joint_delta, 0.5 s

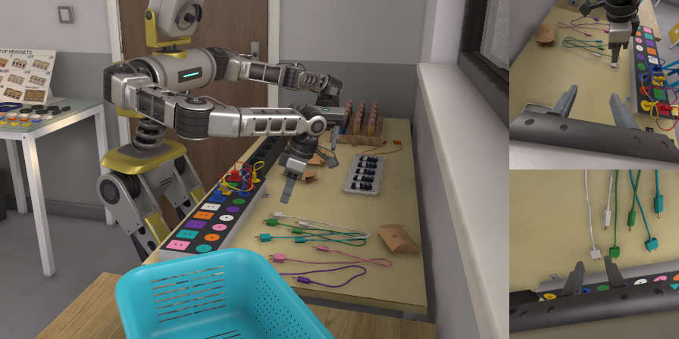R joints 82 19 -90 68 -88 99 33, 481 -111 816, -27 -8 -96, 28 -96 0, 37. L joints 70 50 -72 99 -75 54 -38, 493 93 899, 17 -72 -67, -97 -23 0, 60. Torso joints 331. Base. Camera 981 -1195 1320, -45 82 -34, 88 48 0

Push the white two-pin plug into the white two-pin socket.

R455414472316530567410500 B500500500
